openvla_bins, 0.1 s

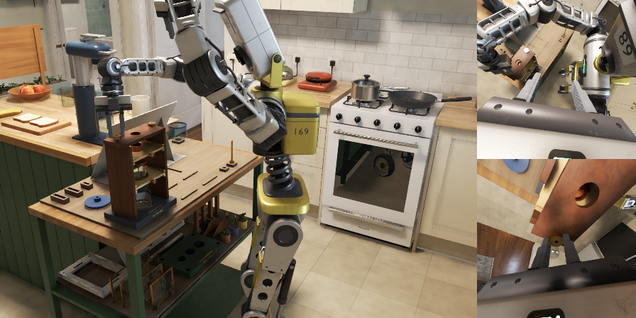R -390 -80 1399, 6 99 14, 97 -9 24, 25. L -152 -349 1218, 6 54 84, 99 6 -12, 60. Base. Camera 804, 1 -92 -38

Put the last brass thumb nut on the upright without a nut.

128 128 128 128 128 128 82 128 128 128 128 128 128 138 128 128 128
